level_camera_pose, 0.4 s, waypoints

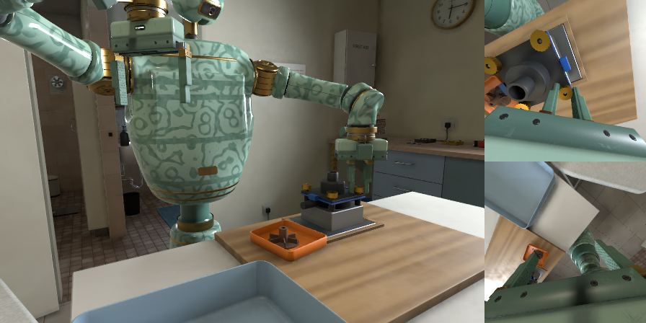R -154 -28 519, 0 100 0, -97 0 23, 110. L 285 193 711, 0 100 0, 99 0 -12, 24. Base. Camera 309, 0 17 99, 100 2 0
R461493380500600500403500523110 L571548428500600500599500488024 B500500500

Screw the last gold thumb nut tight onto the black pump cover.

L571548428500600500575500434016
